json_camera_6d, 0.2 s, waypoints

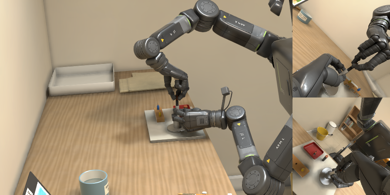R 109 -5 1776, 6 94 33, 96 -15 25, 1, tips 15 38 124, 24 52 125, 6 56 126, -10 43 56, -22 42 51. L 117 53 1789, -55 -16 82, 83 -23 51, 6, tips 15 -35 124, 24 -56 126, 5 -57 125, -10 -43 56, -22 -42 51. Base. Camera 741, -6 -94 -34
{"right": {"position": [0.109, -0.005, 1.776], "rotation": [-0.285, -0.305, 0.909, 0.956, -0.152, 0.249], "gripper": 0.001, "thumb": [0.015, 0.038, 0.124], "index": [0.024, 0.052, 0.125], "middle": [0.006, 0.056, 0.126], "ring": [-0.010, 0.043, 0.056], "little": [-0.022, 0.042, 0.051]}, "left": {"position": [0.117, 0.053, 1.789], "rotation": [-0.109, -0.959, -0.262, 0.828, -0.233, 0.510], "gripper": 0.006, "thumb": [0.015, -0.035, 0.124], "index": [0.024, -0.056, 0.126], "middle": [0.005, -0.057, 0.125], "ring": [-0.010, -0.043, 0.056], "little": [-0.022, -0.042, 0.051]}, "base": [0.000, 0.000, 0.000]}

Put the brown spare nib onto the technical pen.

{"right": {"position": [0.110, -0.005, 1.775], "rotation": [-0.421, -0.279, 0.863, 0.905, -0.195, 0.378], "gripper": 0.004, "thumb": [0.015, 0.035, 0.124], "index": [0.024, 0.054, 0.125], "middle": [0.006, 0.058, 0.126], "ring": [-0.010, 0.043, 0.056], "little": [-0.021, 0.042, 0.051]}, "left": {"position": [0.117, 0.053, 1.789], "rotation": [-0.108, -0.959, -0.262, 0.828, -0.233, 0.511], "gripper": 0.000, "thumb": [0.016, -0.056, 0.116], "index": [0.021, -0.043, 0.121], "middle": [0.005, -0.048, 0.122], "ring": [-0.011, -0.042, 0.056], "little": [-0.021, -0.041, 0.051]}, "base": [0.000, 0.000, 0.000]}
